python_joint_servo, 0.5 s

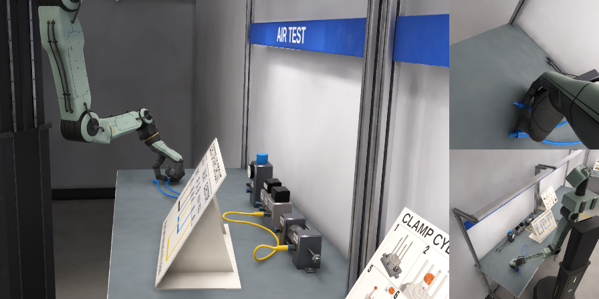R joints -88 6 86 -31 -82 62, 191 460 -1, -3 -13 -99, 90 43 -9, 0, tips 23 43 127, 26 69 129, 8 53 87, -13 49 77. Torso joints 830. Base. Camera 1143 -1322 565, -37 91 -21, 92 38 3
arm.servo_j([-1.533, 0.101, 1.507, -0.542, -1.431, 1.077])
arm.gripper.move(0.000)
arm.move_thumb(0.023, 0.043, 0.127)
arm.move_index(0.026, 0.069, 0.129)
arm.move_middle(0.008, 0.053, 0.087)
arm.move_ring(-0.013, 0.049, 0.077)
torso.move(0.830)
base.move(0.000, 0.000, 0.000)

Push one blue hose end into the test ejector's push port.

arm.servo_j([-1.532, 0.099, 1.577, -0.536, -1.491, 1.041])
arm.move_thumb(0.025, 0.063, 0.117)
arm.move_index(0.029, 0.049, 0.117)
arm.move_middle(0.008, 0.053, 0.079)
arm.move_ring(-0.013, 0.049, 0.071)
